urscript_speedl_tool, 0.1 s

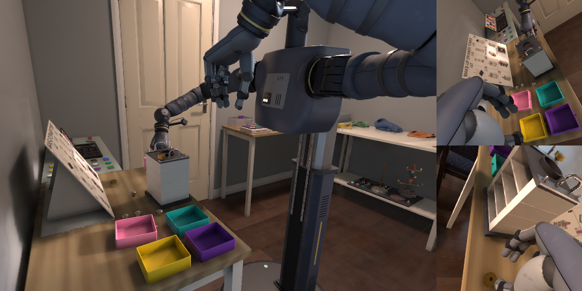R -224 358 999, 1 100 -1, 12 -1 -99, 32, tips 15 23 124, 24 70 125, 6 71 125, -10 40 66, -21 39 60. L 26 40 488, 0 100 0, 71 0 -71, 26, tips 15 -26 124, 24 -67 125, 6 -67 125, -10 -40 66, -21 -39 60. Base. Camera 437, 1 26 97, 100 -3 0

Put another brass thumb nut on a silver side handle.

speedl(in_tool([-0.003, -0.013, 0.028, 0.00, 0.00, 0.00]), a=5) # right
rq_move(170) # right
set_thumb([0.000, 0.000, 0.000]) # right
set_index([0.000, 0.000, 0.000]) # right
set_middle([0.000, 0.000, 0.000]) # right
set_ring([0.000, 0.000, 0.000]) # right
set_little([0.000, 0.000, 0.000]) # right
speedl(in_tool([0.000, 0.000, 0.000, 0.00, 0.00, 0.00]), a=5) # left
rq_move(186) # left
set_thumb([0.000, 0.000, 0.000]) # left
set_index([0.000, 0.000, 0.000]) # left
set_middle([0.000, 0.000, 0.000]) # left
set_ring([0.000, 0.000, 0.000]) # left
set_little([0.000, 0.000, 0.000]) # left
set_base([0.000, 0.000, 0.00])
